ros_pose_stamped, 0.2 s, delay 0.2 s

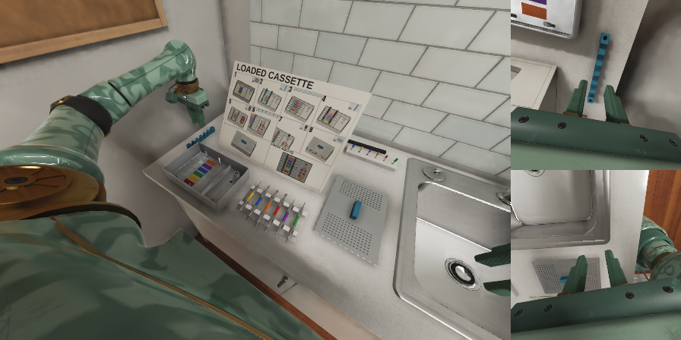R 363 -230 170, 1 0 -100, -99 -17 0, 30. L 472 532 85, -2 1 -100, 1 100 1, 28. Base. Head 34 50. Camera 128 43 463, 53 36 -77, 55 -83 0
right_pose: {position: {x: 0.3629, y: -0.2302, z: 0.1699}, orientation: {x: -0.764, y: 0.646, z: -0.003, w: 0.001}}
right_gripper: {position: 0.0298}
left_pose: {position: {x: 0.4715, y: 0.5319, z: 0.0845}, orientation: {x: -0.004, y: -1.000, z: -0.005, w: 0.008}}
left_gripper: {position: 0.0281}
base: {forward: 0.0000, left: 0.0000, turn_left: 0.000}
head: {pan: 0.587, tilt: 0.874}

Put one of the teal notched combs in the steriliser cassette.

right_pose: {position: {x: 0.3637, y: -0.2301, z: 0.1690}, orientation: {x: -0.764, y: 0.645, z: -0.002, w: 0.000}}
left_pose: {position: {x: 0.4679, y: 0.5324, z: 0.0483}, orientation: {x: 0.000, y: -1.000, z: -0.007, w: 0.005}}
